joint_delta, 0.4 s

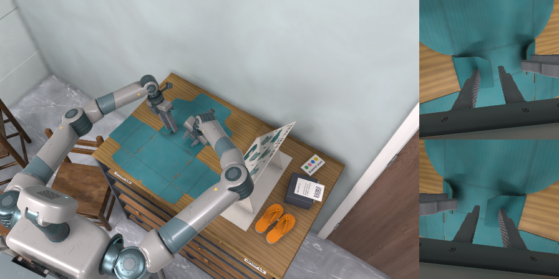R joints 103 33 -114 85 -64 55 -123, 714 -130 49, 10 38 -92, -24 -89 -39, 40. L joints 82 9 -72 54 -87 88 -152, 744 -22 48, -10 -38 -92, -24 -89 39, 40. Torso joints 644. Base. Camera -111 -580 1544, 49 21 -85, 39 -92 0

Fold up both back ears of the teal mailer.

R498499493504500483501500 L494501501504501493501500 T501
